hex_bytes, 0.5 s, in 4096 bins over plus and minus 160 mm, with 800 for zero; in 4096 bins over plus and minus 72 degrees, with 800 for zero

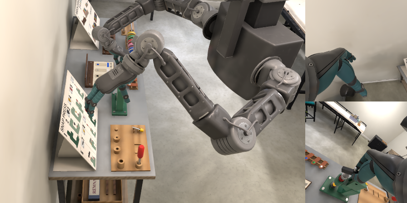R -35 1061 1480, 3 100 1, 100 -3 6, 1, tips 16 35 124, 16 57 125, 7 45 63, -10 43 56. L -49 677 754, 0 100 0, 90 0 43, 96, tips 15 12 123, 21 -106 124, 4 -106 125, -13 -107 122. Base. Camera 1319, 8 65 75, 99 -12 0

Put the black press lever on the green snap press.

7E980881E7EB93F7FAFF1800800800800800800800800800800800800800800800800800800000800800800800800800800800800800800800800800800
